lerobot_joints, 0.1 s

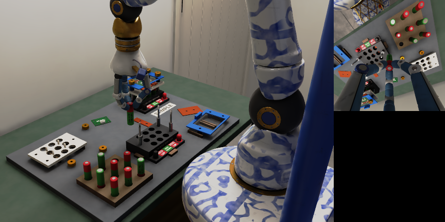R joints -7 9 2 118 0 54 -23, 423 57 189, -1 0 -100, 85 53 0, 12, tips 0 -14 146, 12 7 146, -13 7 146. Torso joints 516. Base. Camera -161 666 630, 53 -70 -48, -79 -61 2
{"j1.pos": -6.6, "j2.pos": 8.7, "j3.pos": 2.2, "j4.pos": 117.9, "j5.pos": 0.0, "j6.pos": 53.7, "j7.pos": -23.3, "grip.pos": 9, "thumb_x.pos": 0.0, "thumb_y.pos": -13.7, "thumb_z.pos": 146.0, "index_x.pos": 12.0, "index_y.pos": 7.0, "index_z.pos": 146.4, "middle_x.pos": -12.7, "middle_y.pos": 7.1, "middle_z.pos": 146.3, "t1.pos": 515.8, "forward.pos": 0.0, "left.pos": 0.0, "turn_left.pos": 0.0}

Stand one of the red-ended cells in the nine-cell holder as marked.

{"j1.pos": -2.2, "j2.pos": 7.0, "j3.pos": 3.2, "j4.pos": 117.9, "j5.pos": -0.3, "j6.pos": 55.4, "j7.pos": -51.8, "grip.pos": 0, "thumb_x.pos": 0.0, "thumb_y.pos": -1.0, "thumb_z.pos": 139.2, "index_x.pos": -4.7, "index_y.pos": -2.8, "index_z.pos": 136.7, "middle_x.pos": 4.6, "middle_y.pos": -2.6, "middle_z.pos": 135.8, "t1.pos": 515.8, "forward.pos": -0.1, "left.pos": 0.0, "turn_left.pos": 0.0}
